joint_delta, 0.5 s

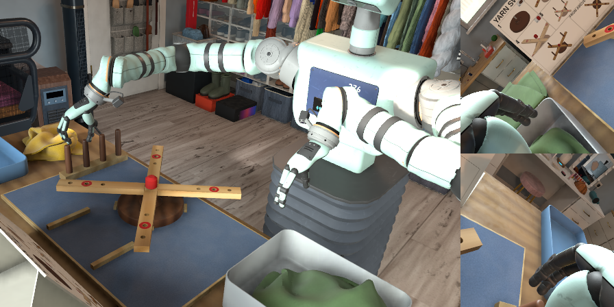R joints 33 77 -21 92 77 -79 69, 543 -500 146, -1 0 -100, 90 -44 -1, 36, tips 13 15 104, 17 64 105, 3 64 105. L joints 83 50 -65 138 99 -127 144, 394 76 205, 0 0 -100, -100 1 0, 81, tips 13 10 103, 18 -89 104, 3 -90 105. Torso joints 236. Base. Camera 1075 446 678, -69 -56 -46, -66 74 9

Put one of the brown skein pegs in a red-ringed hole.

R519478493411476521468499t500500500i500499500m500500500 L500501500501500500500500
